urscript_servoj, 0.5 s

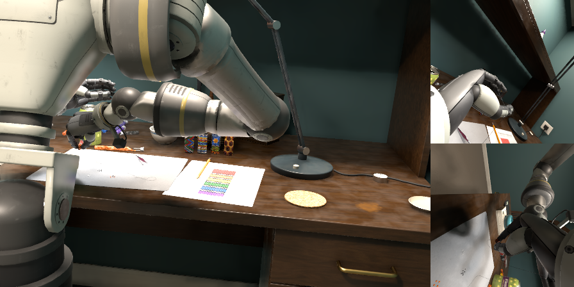R joints 68 34 -84 122 31 -37 -24, 490 87 89, 59 29 -75, -30 94 13, 0, tips 12 30 105, 13 47 106, 5 38 52, -8 36 47, -18 35 43. L joints 57 54 -70 113 69 23 62, 575 43 217, 6 -100 3, -96 -6 -28, 30, tips 13 -18 104, 18 -60 106, 3 -61 105, -10 -61 102, -23 -63 92. Torso joints 190. Camera -557 -346 425, 96 9 -27, 11 -99 6
servoj([1.1950, 0.5986, -1.4603, 2.1229, 0.5348, -0.6379, -0.4263]) # right
rq_move(255) # right
set_thumb([0.012, 0.030, 0.105]) # right
set_index([0.013, 0.047, 0.106]) # right
set_middle([0.005, 0.038, 0.052]) # right
set_ring([-0.008, 0.036, 0.047]) # right
set_little([-0.018, 0.035, 0.043]) # right
servoj([0.9994, 0.9445, -1.2196, 1.9701, 1.2061, 0.3954, 1.0888]) # left
rq_move(161) # left
set_thumb([0.013, -0.018, 0.104]) # left
set_index([0.018, -0.060, 0.106]) # left
set_middle([0.003, -0.061, 0.105]) # left
set_ring([-0.010, -0.061, 0.102]) # left
set_little([-0.023, -0.063, 0.092]) # left
set_torso([0.190])

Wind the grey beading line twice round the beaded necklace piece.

servoj([1.3381, 0.7845, -1.5920, 2.0475, 0.7650, -0.3753, -0.5914]) # right
set_thumb([0.013, 0.042, 0.101]) # right
set_index([0.015, 0.034, 0.101]) # right
set_ring([-0.008, 0.035, 0.048]) # right
servoj([1.0003, 0.9443, -1.2471, 1.9447, 1.1639, 0.4276, 1.1245]) # left
rq_move(163) # left
set_index([0.018, -0.060, 0.105]) # left
set_middle([0.003, -0.060, 0.105]) # left
set_little([-0.023, -0.062, 0.092]) # left
